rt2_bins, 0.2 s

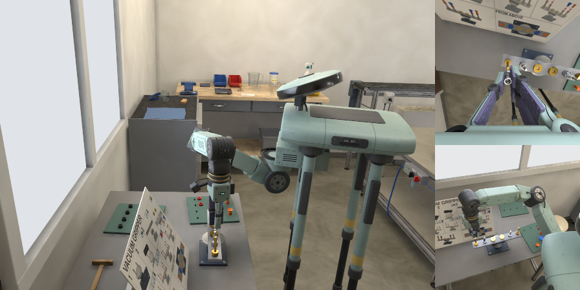R 373 461 225, 0 0 -100, 44 -90 0, 10. Base. Camera 183 1428 860, 19 -91 -36, -98 -21 4

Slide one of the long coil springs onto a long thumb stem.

0 128 128 117 128 128 128 255 128 128 128
